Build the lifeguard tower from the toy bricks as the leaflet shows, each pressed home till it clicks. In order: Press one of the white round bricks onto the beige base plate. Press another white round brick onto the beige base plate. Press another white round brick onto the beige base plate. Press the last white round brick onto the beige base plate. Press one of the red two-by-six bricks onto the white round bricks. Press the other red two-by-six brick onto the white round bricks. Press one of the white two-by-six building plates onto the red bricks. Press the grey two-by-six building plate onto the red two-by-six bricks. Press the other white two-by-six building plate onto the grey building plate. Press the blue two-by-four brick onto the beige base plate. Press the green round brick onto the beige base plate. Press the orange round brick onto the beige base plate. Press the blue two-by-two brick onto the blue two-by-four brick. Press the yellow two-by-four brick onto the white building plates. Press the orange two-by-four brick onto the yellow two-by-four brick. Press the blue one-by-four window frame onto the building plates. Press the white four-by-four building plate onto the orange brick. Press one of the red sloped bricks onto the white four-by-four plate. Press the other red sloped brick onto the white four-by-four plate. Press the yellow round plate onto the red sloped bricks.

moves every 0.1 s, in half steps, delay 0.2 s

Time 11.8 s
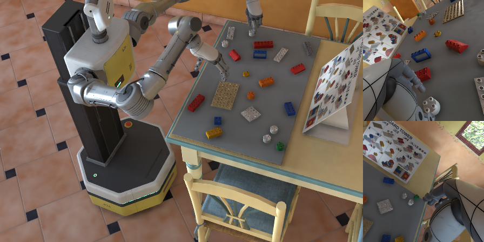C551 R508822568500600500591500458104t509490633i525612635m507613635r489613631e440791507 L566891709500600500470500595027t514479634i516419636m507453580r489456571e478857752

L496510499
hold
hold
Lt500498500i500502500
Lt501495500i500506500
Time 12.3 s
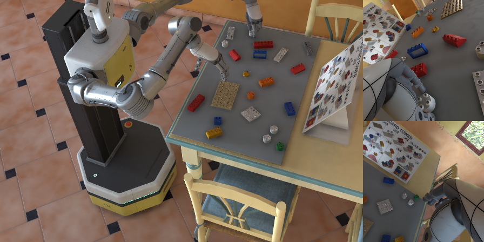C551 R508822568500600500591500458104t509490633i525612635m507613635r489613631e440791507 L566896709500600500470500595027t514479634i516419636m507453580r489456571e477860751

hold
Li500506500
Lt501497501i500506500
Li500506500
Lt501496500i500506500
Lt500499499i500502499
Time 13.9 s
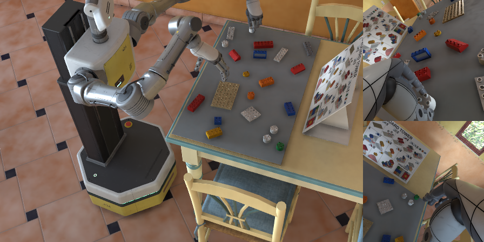C551 R508822568500600500591500458104t509490633i525612635m507613635r489613631e440791507 L566889709500600500470500595014t515472634i517430635m507453573r489456565e478857751

Lt502480494m500500497r500499497
Lt502480494m500499497
Lt502480494i503520493r500499498
L497496494t502480494r500499499
L493494467500506500500t502480494
L489492435500510500500t502480495
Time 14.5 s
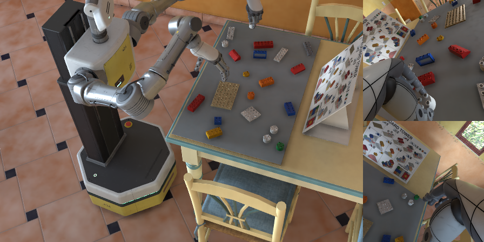C551 R508822568500600500591500458104t509490633i525612635m507613635r489613631e440791507 L566883709500600500470500595014t515471634i517430635m507452568r489454561e479854751

L482490408500514500500t502480495
L478488395499518499500t502479495
L472488390499520499500t502479494
L468490391497518500500t502479494
L462492391497518500500t502479494
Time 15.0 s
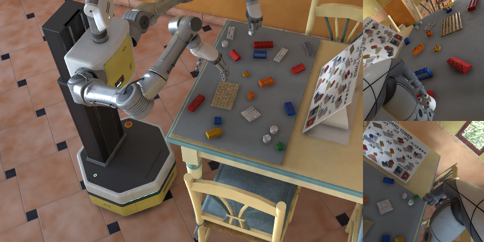C551 R508822568500600500591500458104t509490633i525612635m507613635r489613631e440791507 L563881692500600500479500598015t515472634i517430635m507452568r489454560e483856748

L458496392497518500500t502479494
L455500395499518499500t502479494
L452506395499518499500t502479494
L449508398497518500500t502479494
L445510399499518501500t502479494
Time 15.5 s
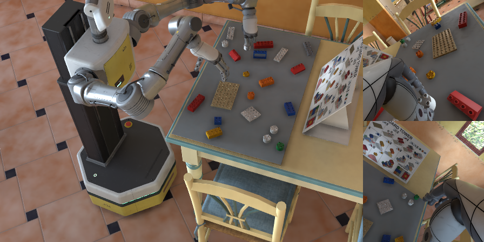C551 R508822568500600500591500458104t509490633i525612635m507613635r489613631e440791507 L554881664500600500496500600014t515472634i517430635m507452568r489454560e491860740

L442510402499518501500t502479494
L438510404497518500500t502479494
L437510405497516500500t502479494
L432510406499516499500t502479494i503519494
L431508408499516499500t502479494
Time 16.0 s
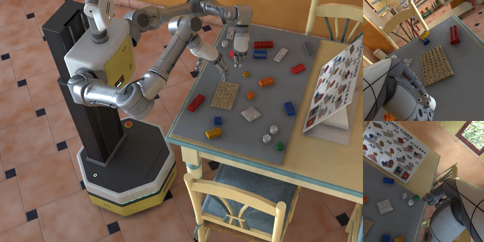C551 R508822568500600500591500458104t509490633i525612635m507613635r489613631e440791507 L540884638500600499512501599014t515472634i517430635m507452568r489454560e499866728

L430508412497516500500t502479494
L435508423497514500500t502479494
L444508438497512500500t502479494
L458508455500508500500t502479494
L469510469500506500500t502479494
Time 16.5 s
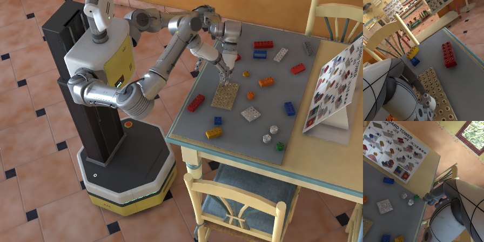C551 R508822568500600500591500458104t509490633i525612635m507613635r489613631e440791507 L523887615500600499526501597014t515472634i518430635m507452568r489454560e506872714

L483506483t502479494
L493500493t502479494
Lt502479494
Lt502479494
L497500500t502479494
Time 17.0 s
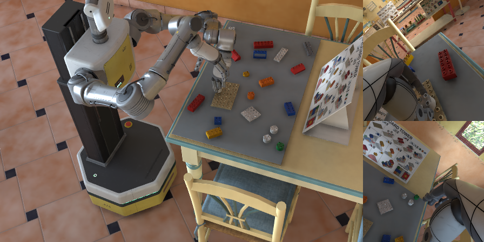C551 R508822568500600500591500458104t509490633i525612635m507613635r489613631e440791507 L516889608501600499530501595014t515472634i518430635m507452568r489454560e508875708

L499510501500498500500t502479494
L499520501500496500500t502479494
L500518500500496500500t503479494
L499512499t503479494
L499508499t503479494
L497506500t503479494
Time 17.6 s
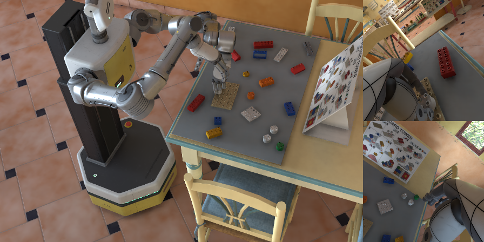C551 R508822568500600500591500458104t509490633i525612635m507613635r489613631e440791507 L517892608500600499528501596014t515472634i518430635m507452568r489454560e506876709

L497502500t503479494
Lt503479494
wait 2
L499504499t504470490i504528489
L499508499t504467488i504531487
L497510500t505466487i503532486
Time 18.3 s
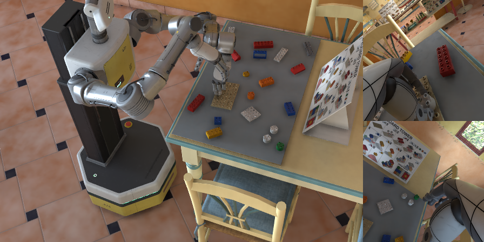C551 R508822568500600500591500458104t509490633i525612635m507613635r489613631e440791507 L517893608500600499528501596014t515471634i518430635m507452568r489454560e506877709

L496514499t505466487i500532485
L499516499t505467487i502532486
L499516499t503466487
Lt504466487
Lt503466487
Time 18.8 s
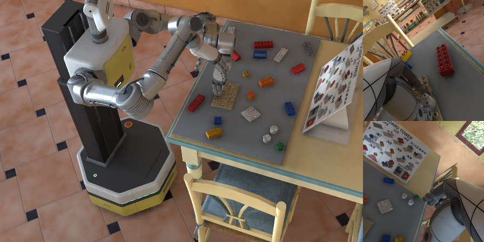C551 R508822568500600500591500458104t509490633i525612635m507613635r489613631e440791507 L516894608501600498528501596013t515471634i517431635m507452568r489454560e505878709

Lt503466487
Lt503466487
Lt503466487
L500516497503498500500t503466487
L500518494504498501500t503466487
L500518494504500501500t504466487
L501518496t504465487
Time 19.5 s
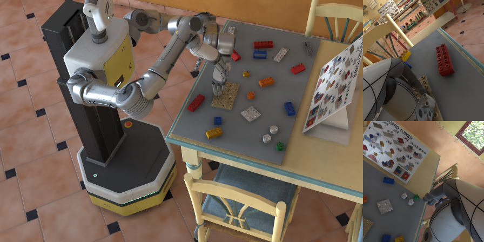C551 R508822568500600500591500458104t509490633i525612635m507613635r489613631e440791507 L516894608501600500528500596014t515472634i517431635m507452568r489454560e506878709

Lt504464487
Lt504464487
L501516499t504466488i505528488
L501506501500498500500t503469490i504525490
L501498504497498500500t502477494i503519494
L499496504t500493499i501507499
Lt500501500i501501500
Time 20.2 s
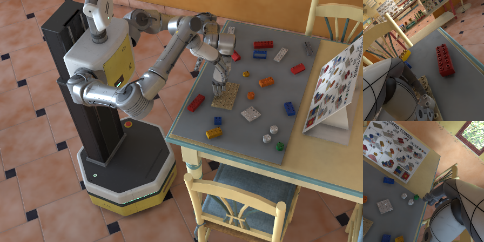C551 R508822568500600500591500458104t509490633i525612635m507613635r489613631e440792507 L517894607500600500528500596015t515473634i516432635m507452568r489454560e506877708

L496498501499500499500i501501499
L497498500t500501500i501500499
Lt500501499i500500499
Lt500503500i500498500
Lt499504500i499497500
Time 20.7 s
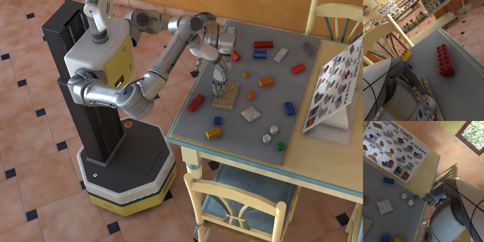C551 R508822568500600500591500458104t509490633i525612635m507613635r489613631e440791507 L517894608501600499528501596018t514475634i517430635m507452568r489454560e506878709

L497496500i500497500
L497486500t500501500i500497500m500501504r500502504
L499474499t501498500i500497500m500502507r500501506
L499460499m500502508r500501507
L497454500t500497500m500500507r500501506
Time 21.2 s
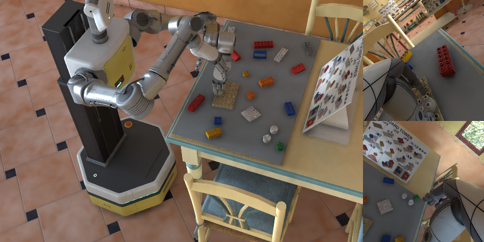C551 R508822568500600500591500458104t509490633i525612635m507613635r489613631e440791507 L517892608501600499528501596023t514479634i517426635m507453570r489455562e506877709

L497466500m500499505r500501505
Lr500501504
Lm500500502
hold
hold
hold
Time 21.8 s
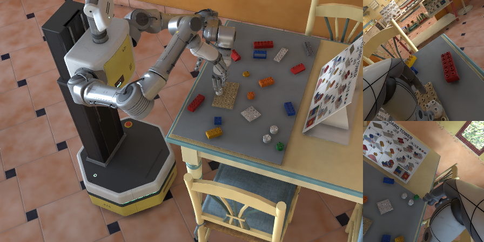C551 R508822568500600500591500458104t509490633i525612635m507613635r489613631e440791507 L517885608501600499528501596021t514476634i517424635m507453580r489456571e508872708

L511496525500506500500t499504500i499495501
L527496552500512500500
L537498579500516500500
L539498593500518500500e477486551
L538496601503520500500
L534496602503520500500
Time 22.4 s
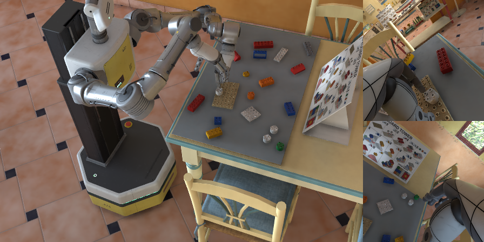C551 R508822568500600500591500458104t509490633i525612635m507613635r489613631e440791507 L522885617501600498535501594026t514479634i516419636m507453580r489456571e506870715

L529496603503520500500
L524498606503520500500
L517498608503522500500
L511498608503522500500
L505496607504520501500
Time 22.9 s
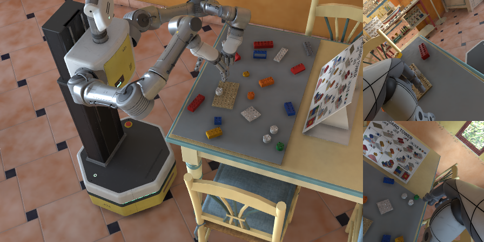C551 R508822568500600500591500458104t509490633i525612635m507613635r489613631e440791507 L530885644501600498551501586027t514479634i516419636m507453580r489456571e498865730

L500496607504520501500e467460547
L495498609503520500500e463444551
L493496606503520500500e459438549
L487496592503516503500e463438539
L486496576503514503500e472450528
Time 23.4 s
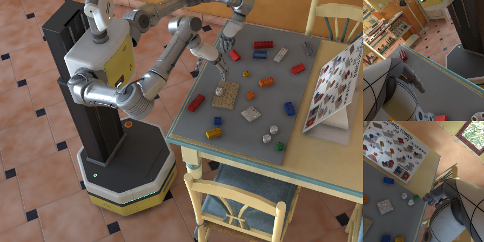C551 R508822568500600500591500458104t509490633i525612635m507613635r489613631e440792507 L532884672501600499566501575027t514479634i516419636m507453580r489456571e488856744

L487500558503510500500
L490498541503508500500
L494496523
hold
hold
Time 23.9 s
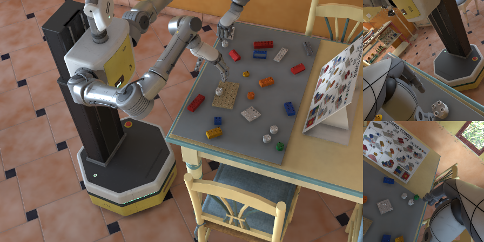C551 R508822568500600500591500458104t509490633i525612635m507613635r489613631e440791507 L530884690500600499574500567027t514479634i516419636m507453580r489456571e480844752

hold
L497528500
L496552501501502499500
L496554501
L497534500
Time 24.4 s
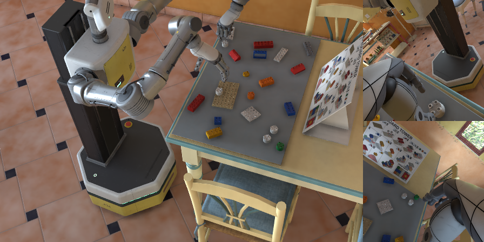C551 R508822568500600500591500458104t509490633i525612635m507613635r489613631e440791507 L530886691500600500574500567027t514479634i516419636m507453580r489456571e480845752

L497518497
L496510499
hold
L497500500
hold
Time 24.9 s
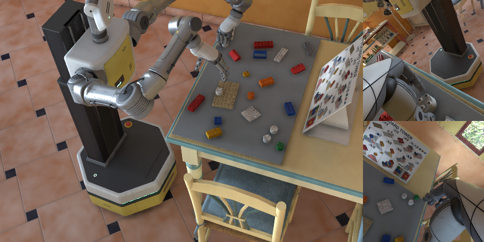C551 R508822568500600500591500458104t509490633i525612635m507613635r489613631e440791507 L530895692500600500575500566027t514479634i516419636m507453580r489456571e479850752

Lt500496500i500505499
Lt501494500i500507499
Li500506500
Lt501496500i500504500
Lt500497500i500504500
Lt500497500i500505500
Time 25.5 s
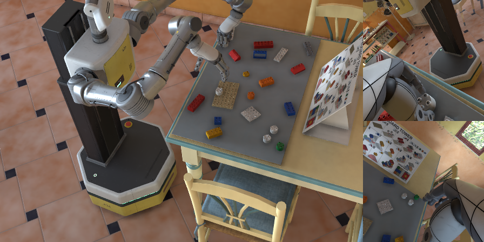C551 R508822568500600500591500458104t509490633i525612635m507613635r489613631e440791507 L530895692500600500575500566019t514474634i516425635m507453580r489456571e479850752

Lt500496500i500505500
Lt500497499i501503499
Lt501489497i502510497m500500498r500500498
Lt502482495i503517495m500500496r500500497
L497494500t501481494i502518494r500500497
L497486500t501481495i502519494m500500496r500500497
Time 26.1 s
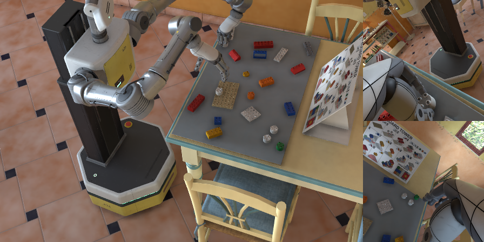C551 R508822568500600500591500458104t509490633i525612635m507613635r489613631e440791507 L530895692500600500575500566014t515471634i517428635m507453579r489456570e479850752

L499474499t501481495m500500497r500500497
L497464497t501481495m500500497r500500497
L497454500t501481495m500500497r500499497
L497446500t501481495m500500497r500499497
L497454500t501481495m500500497r500499497
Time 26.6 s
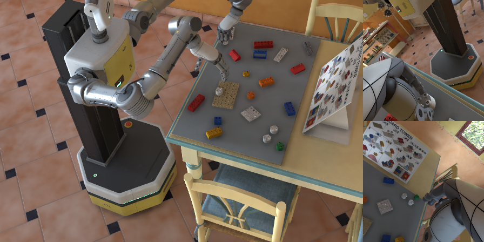C551 R508822568500600500591500458104t509490633i525612635m507613635r489613631e440791507 L530890692500600500575500566013t515471634i516429635m507453573r489456565e479848752

L497476500t501481495m500500497r500499497
L497492500t501481495m500499498
Lt501481495m500499498r500499498
Lt501481495m500499499r500499499
L500498480500496500500t501481495m500499499
L506500449500488500500t501481494
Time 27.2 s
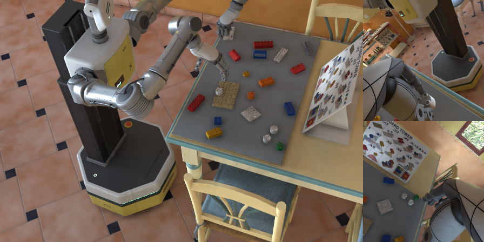C551 R508822568500600500591500458104t509490633i525612635m507613635r489613631e440791507 L530883692500600500575500566014t515471634i516429635m507452569r489454561e480844752

L509504418500482500500t501481494
L507504397500478500500t501481494
L502504385500474500500t501481495
L498504381499474499500t501481495
L490504383497474497500t501481495
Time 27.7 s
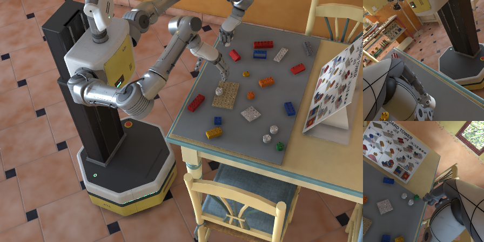C551 R508822568500600500591500458104t509490633i525612635m507613635r489613631e440791507 L531884677499600501567499574014t515471634i516429635m507451568r489454560e486849747

L485504383497472497500t501481495
L476506383499472499500t501481495
L472506384497472500500t501481494
L466506392496474499500t501481494
L466504407496478499500t501481494
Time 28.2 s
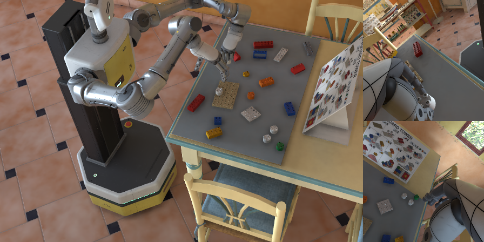C551 R508822568500600500591500458104t509490633i525612635m507613635r489613631e440791507 L529886647499600502547498588014t515471634i516429635m507451568r489454560e496857735

L471506428497484497500t501481495
L476510448499488499500t501481495
L483512469497492500500t501481495
L492506486t501481495
Lt501481494
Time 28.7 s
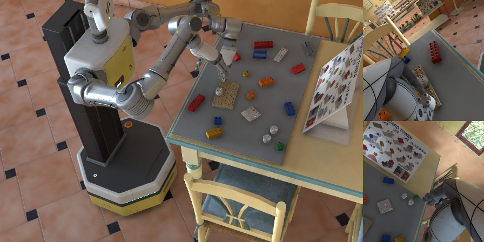C551 R508822568500600500591500458104t509490633i525612635m507613635r489613631e440791507 L522888626499600502531499595014t515471634i516429635m507451568r489454560e503863725

Lt500481494
Lt500481494
L497502500t500481495
L497512500500498497500t500481495
L497516500t500481495
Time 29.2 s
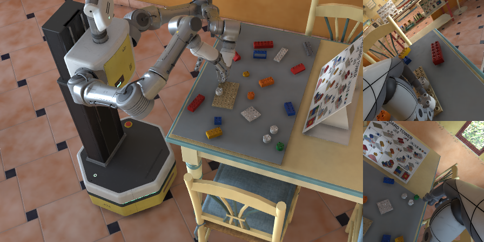C551 R508822568500600500591500458104t509490633i525612635m507613635r489613631e440791507 L522889624499600500530500595014t515471634i516429635m507451568r489454560e503864724

L497512500t500481494
L497508500t500481494
L499508499t500481494
L499506499t500481495
Lt500481495
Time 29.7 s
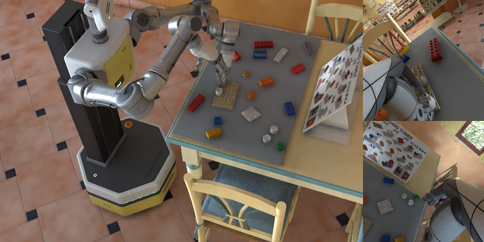C551 R508822568500600500591500458104t509490633i525612635m507613635r489613631e440791507 L522893624500600500529500596014t515471634i516429635m507451568r489454560e502866725

Lt500481495
Lt500481495
Lt500481494
L497502500t502472490i505527490
L497506500t502469488i506531487
L497508500t502468488i505532487
L497512500t502468488
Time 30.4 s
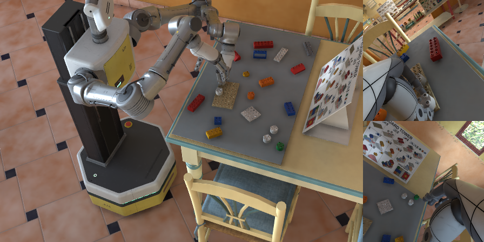C551 R508822568500600500591500458104t509490633i525612635m507613635r489613631e440791507 L522893624500600500529500596014t515470634i516429635m507451568r489454560e501866725

L499514499t502468488i506532487
L499514499t502469488
L497514500t503468488
L497514500t503467488
Lt504467488
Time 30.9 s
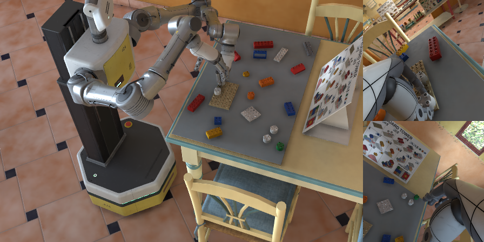C551 R508822568500600500591500458104t509490633i525612635m507613635r489613631e440791507 L522894624501600500529500596013t515470634i516430635m507451568r489454560e501867725

Lt504467488
Lt504467487
L497508500t503471490i505528490
L497500500t503474491i505525491
L499496499t501486497i502513497
Lt500501500i499501500
Li499500500
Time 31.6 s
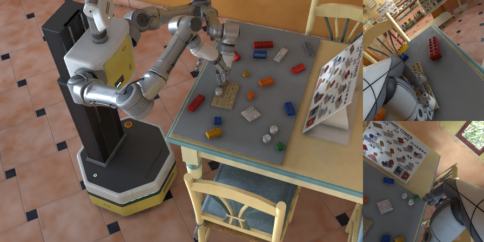C551 R508822568500600500591500458104t509490633i525612635m507613635r489613631e440791507 L522894624500600500529500596014t515470634i518429635m507451568r489454560e501867725

Li499500500
L497498500t500500499i500500499
Li500499499
Lt500503500i500497500
Li500497500
L497492500
L497480500m500501505r500502504
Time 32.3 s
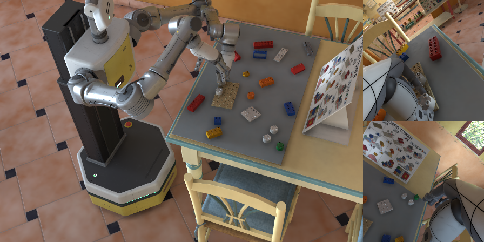C551 R508822568500600500591500458104t509490633i525612635m507613635r489613631e440791507 L522894624500600500529500596018t515474633i516426635m507451568r489454560e501867725

L499466499m500502508r500501506
L497452497m499501509r500501507
L496456499m499500507r500501506
Lr500501505
hold
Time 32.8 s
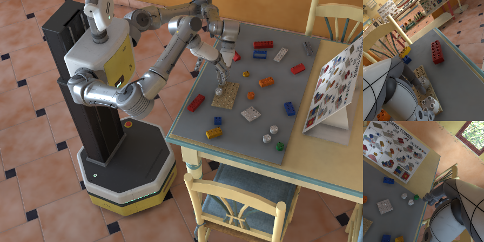C551 R508822568500600500591500458104t509490633i525612635m507613635r489613631e440791507 L522888624501600500529500596021t514476634i516424635m507453575r489455566e503863725

L500498500m500500502
Lt500499500
L507498484500496500500t499504500i500495500
L523498460500490500500
L541498434500482500500
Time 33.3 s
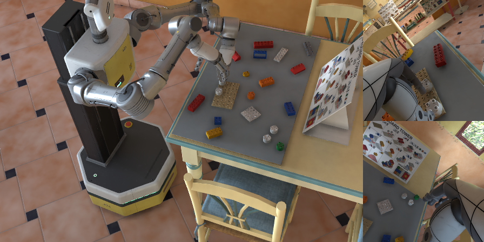C551 R508822568500600500591500458104t509490633i525612635m507613635r489613631e440791507 L522885624500600500529500596021t514476634i516424635m507453580r489456571e503862725

L554496418499476499500
L560496410500474497500
L561496408500474497500
L561496405499474499500
L561496405497472497500
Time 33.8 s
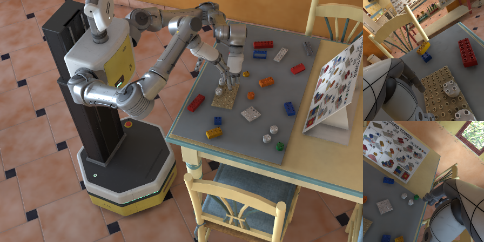C551 R508822568500600500591500458104t509490633i525612635m507613635r489613631e440791507 L533885608500600501514499599027t514480634i516419635m507453580r489456571e511864709

L561496405499472496500
L561496405499472496500
L560496407499474496500
L561496408500474497500
L562496407499472499500
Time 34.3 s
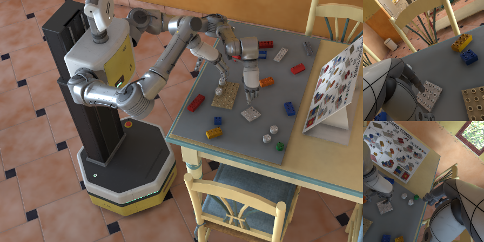C551 R508822568500600500591500458104t509490633i525612635m507613635r489613631e440791507 L550885584499600501490499599027t514480634i516419635m507453580r489456571e518863685

L562494407497472497500
L555496414499474496500
L548496427499478496500
L538496439499482496500
L528496455499486496500
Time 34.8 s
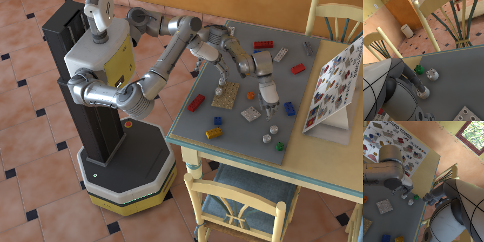C551 R508822568500600500591500458104t509490633i525612635m507613635r489613631e440791507 L566884560498600501467499595027t514480634i516419635m507453580r489456571e519858658

L517498472499490496500
L507498490
hold
hold
hold
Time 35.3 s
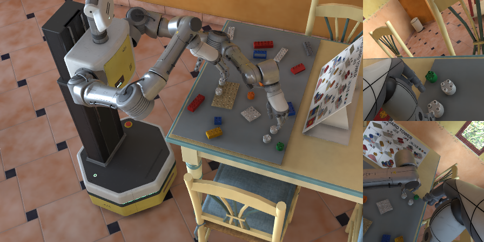C551 R508822568500600500591500458104t509490633i525612635m507613635r489613631e440791507 L573884550499600500457499590027t514480634i516419635m507453580r489456571e517854645

hold
hold
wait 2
L499528501
L499554501
L499556501
